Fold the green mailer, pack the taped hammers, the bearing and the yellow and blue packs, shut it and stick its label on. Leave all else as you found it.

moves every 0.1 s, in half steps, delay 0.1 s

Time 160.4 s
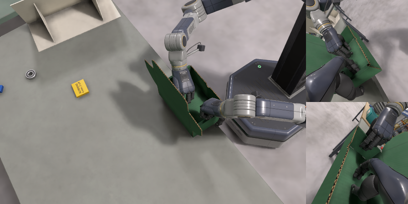C562 R507794409484598491539497408018t515532623i523563624m506566625r490541564l479540559e522776504 L533786379489597479560489420037t515477625i524425625m507426625r490460566l479461560e622761362

L500502498t500495500
Lt500496500
Lt500496500
L498502498502500498500t500496500
L498504498t500496500
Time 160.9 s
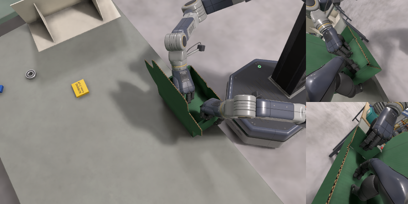C562 R507794409484598491539497408018t515532623i523563624m506566625r490541564l479539558e522776504 L533786378489597480560490420031t515470625i524424625m506425625r490460566l479461560e622761361

Lt500496500
Lt500496500
Lt500496500
Lt500496500
L498504500t500496500
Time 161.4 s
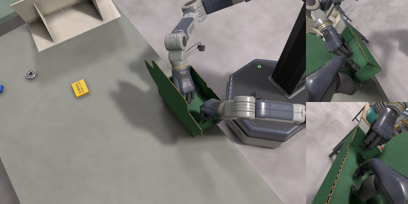C562 R507794409484598491539497408018t515532623i523563624m506566625r490541564l479539558e522776504 L533786378490598480559490420025t515464625i524424625m506425625r490460566l479461560e621761362

Lt499496500
L500504498502500500500t499496500
L502500496510502505500t500493497i499504499m500504499r500500499
L502500494519504514500t503477489i499513498m500513496r500500497l500500498
L505498492529506520500t506465479i498521495m500521492l500500497
